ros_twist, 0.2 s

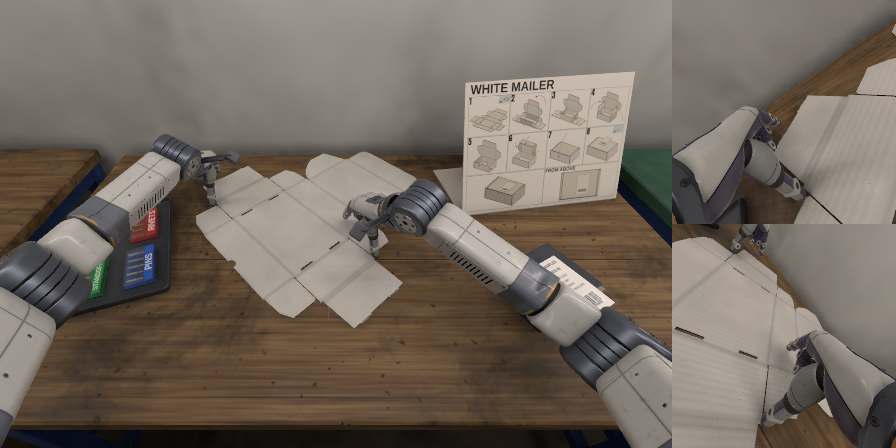R 629 -53 21, 14 8 -99, 85 50 17, 73, tips 13 -14 122, 16 106 124, 6 44 74, -10 40 66, -21 39 60. L 801 316 21, 17 3 -99, -97 -15 -17, 70, tips 12 11 123, 16 -106 124, 6 -44 74, -10 -40 66, -21 -39 60. Base. Head 0 45. Camera 132 0 546, 71 0 -71, 0 -100 0

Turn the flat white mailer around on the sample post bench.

right_twist: {linear: {x: -0.062, y: -0.031, z: -0.001}, angular: {x: -0.03, y: 0.00, z: 0.16}}
right_gripper: {position: 0.072}
right_thumb: {thumb_x: 0.000, thumb_y: 0.000, thumb_z: 0.000}
right_index: {index_x: 0.000, index_y: 0.000, index_z: 0.000}
right_middle: {middle_x: 0.000, middle_y: 0.000, middle_z: 0.000}
right_ring: {ring_x: 0.000, ring_y: 0.000, ring_z: 0.000}
right_little: {little_x: 0.000, little_y: 0.000, little_z: 0.000}
left_twist: {linear: {x: -0.089, y: -0.051, z: 0.001}, angular: {x: -0.03, y: -0.01, z: -0.44}}
left_gripper: {position: 0.072}
left_thumb: {thumb_x: 0.006, thumb_y: 0.004, thumb_z: 0.000}
left_index: {index_x: 0.000, index_y: 0.000, index_z: 0.000}
left_middle: {middle_x: 0.000, middle_y: 0.000, middle_z: 0.000}
left_ring: {ring_x: 0.000, ring_y: 0.000, ring_z: 0.000}
left_little: {little_x: 0.000, little_y: 0.000, little_z: 0.000}
cmd_vel: {linear: {x: 0.000, y: 0.000}, angular: {z: 0.00}}
head: {pan: 0.00, tilt: 0.00}
